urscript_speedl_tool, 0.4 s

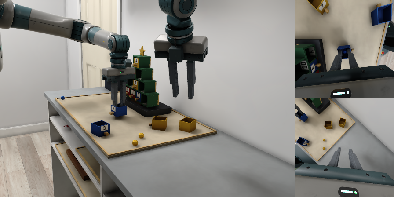R 108 188 763, 16 93 34, 91 0 -42, 34. L -111 340 1098, 0 100 0, -78 0 -62, 23. Base. Camera 395, 1 26 96, 100 -3 0

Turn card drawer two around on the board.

speedl(in_tool([0.000, 0.000, 0.000, 0.00, 0.00, 0.00]), a=5) # right
rq_move(187) # right
speedl(in_tool([-0.005, -0.004, 0.019, 0.00, 0.00, 0.12]), a=5) # left
rq_move(213) # left
set_base([0.000, 0.000, 0.000])
